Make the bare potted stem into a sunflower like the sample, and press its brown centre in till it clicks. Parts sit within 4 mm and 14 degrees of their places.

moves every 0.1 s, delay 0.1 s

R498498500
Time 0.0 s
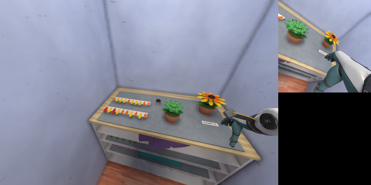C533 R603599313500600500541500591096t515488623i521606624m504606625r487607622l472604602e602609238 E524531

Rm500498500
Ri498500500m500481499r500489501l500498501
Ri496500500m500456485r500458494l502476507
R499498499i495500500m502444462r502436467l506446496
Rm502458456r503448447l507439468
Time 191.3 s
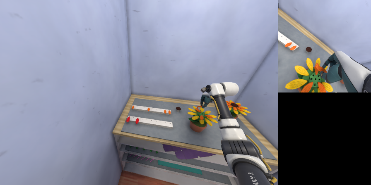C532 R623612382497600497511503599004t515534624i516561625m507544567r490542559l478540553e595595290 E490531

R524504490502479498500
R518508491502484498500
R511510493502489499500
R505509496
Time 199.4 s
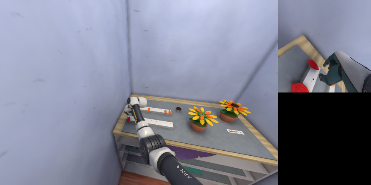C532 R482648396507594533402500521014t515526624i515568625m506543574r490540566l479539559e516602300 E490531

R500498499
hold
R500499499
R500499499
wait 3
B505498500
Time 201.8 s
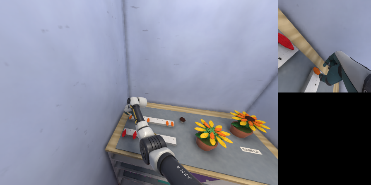C532 R482648396507594533402500520014t515526624i515568625m506543574r490540566l479539559e516603300 E490531

hold
hold
hold
hold
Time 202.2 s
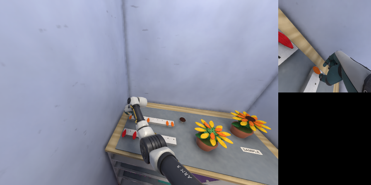C532 R482648396507594533402500521014t515526624i515568625m506543574r490540566l479539559e516602300 E490531

hold
R499500501
R498501503
R498502502
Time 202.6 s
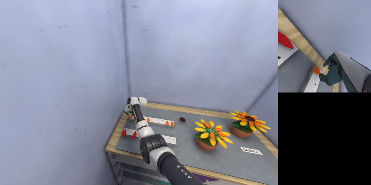C532 R482649396507594533402500521014t515526624i515568625m506543574r490540566l479539559e516602300 E490531

R498503500501500500500
R499502499
hold
hold
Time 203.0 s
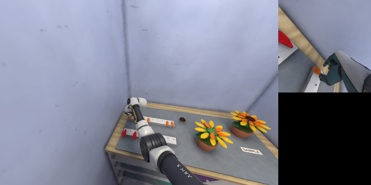C532 R481650397507594533402500520014t515526624i515568625m506543574r490540566l479539559e516601301 E490531

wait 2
R499502499500501499500
R499506499
R499510498
R499512498500501500500
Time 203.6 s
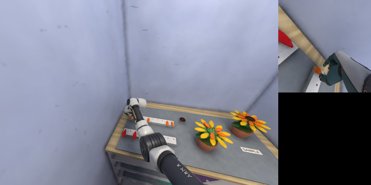C532 R481652397508594533402500521014t515526624i515568625m506543574r490540566l479539559e516601301 E490531

R499511498
R499509498
R500505499
R500503499
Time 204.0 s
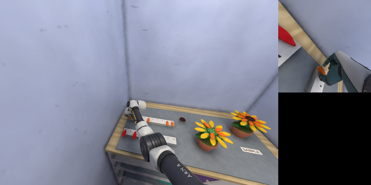C532 R481657397508594533403500522014t515526624i515568625m506543574r490540566l479539559e516601301 E490531

hold
R499499499
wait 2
Rt500505500i500496500
hold
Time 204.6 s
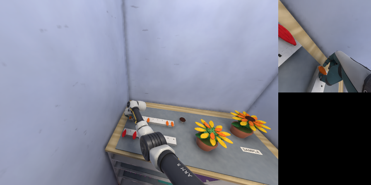C532 R481658397508594533403500522014t515526624i515568625m506543574r490540566l479539559e516600302 E490531

Rt500505500i500496500
Rt500505500i500496500
Rt500505500i500496500
Rt500505500i500495500
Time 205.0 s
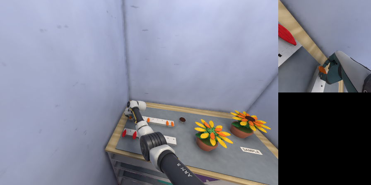C532 R481658397508594533403500522009t515530625i515564625m506543574r490540566l479539559e516600302 E490531

Rt501504499i500497499
Rt501506498i501495498m500500497r500500497l500500498
hold
Rt501509498i501493499m500500497r500500497l501500497
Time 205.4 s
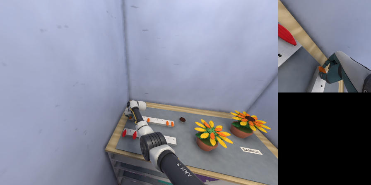C532 R481658397508594533403500522006t514531625i516561625m506544573r490540565l479539558e516600302 E490531

R499498498m500500497r500500497
R499495498m500500497r500500497l501501498
R499491498m500500497l500501498
R499486499
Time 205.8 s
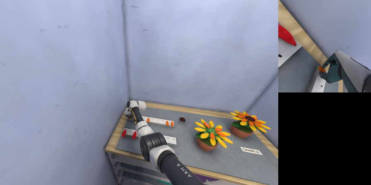C532 R481657397508594533403500522004t514533625i516561626m506544569r490540561l479540555e516600301 E490531

R499482499t501505499i501495498m500500498r500501499
R500481499m500500499
R500481498
R504480497500502500500m500500501
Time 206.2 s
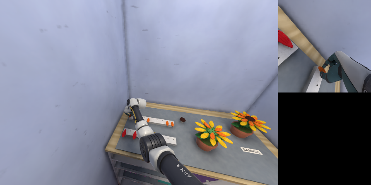C532 R482651397508594533403500522004t515533625i516560625m506544567r490541560l479540554e516601301 E490531

R509478497500504500500
R520477494500508500500
R532476491499512500500
R545475486499518501500
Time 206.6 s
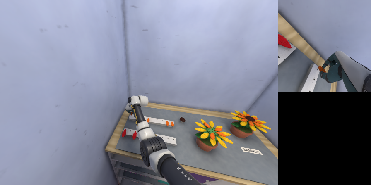C532 R487643395510594533404500529004t515533625i516560625m506544568r491541560l479540554e517604299 E490531

R555474484498522501500
R563474480498526501500
R567474479498528501500
R568475477498529501500i500495499
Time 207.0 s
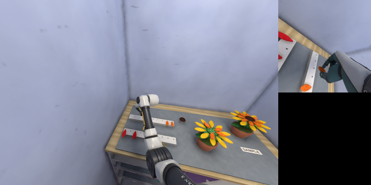C532 R509634389517595526418499557004t515533625i516560625m506544568r491541560l479540554e523614293 E490531

R568476477498530501500t501506498i500494498m500500499
R569477476498531501500
R569479475499531501500r499501499
R569480474499531501500m500500499l500500499
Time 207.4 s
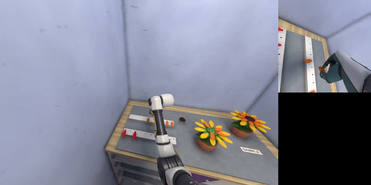C532 R536625380524596516447499585003t515534624i516560625m506544567r490541560l479540554e535622288 E490531

R569480473499531502500
R569481472499532502500
R570482470499532502500
R568484469499532501500
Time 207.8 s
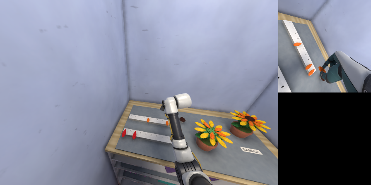C532 R563618369525597505486499599003t515534624i516560625m506544567r490542559l478540553e554624285 E490531

R567485468499532501500i501495499
R562488469500531502500
R557490470500529502500
R549493473500525501500t501504499r500500501l501500501
